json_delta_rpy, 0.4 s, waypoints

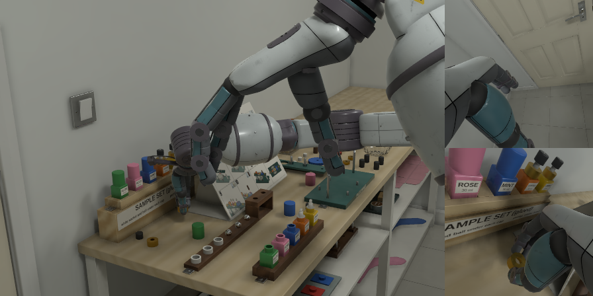R 909 -511 62, 1 -1 -100, 9 -100 1, 23, tips 22 35 153, 33 79 154, 9 77 154. L 699 398 518, 0 0 -100, -100 0 0, 119, tips 21 14 152, 30 -130 154, 6 -130 154. Base. Camera 731 994 733, 4 -95 -31, -100 -3 -3

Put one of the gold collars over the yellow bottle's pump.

{"right": {"position": {"x": -88.0, "y": 60.9, "z": 55.2}, "rotation": {"roll": 0.4, "pitch": 0.3, "yaw": 23.6}, "grip": 0.06, "thumb": {"thumb_x": 0.1, "thumb_y": 13.4, "thumb_z": -3.2}, "index": {"index_x": -1.1, "index_y": -6.5, "index_z": -1.9}, "middle": {"middle_x": -0.4, "middle_y": -6.9, "middle_z": -2.9}}, "left": {"position": {"x": 0.1, "y": -0.2, "z": -0.2}}}
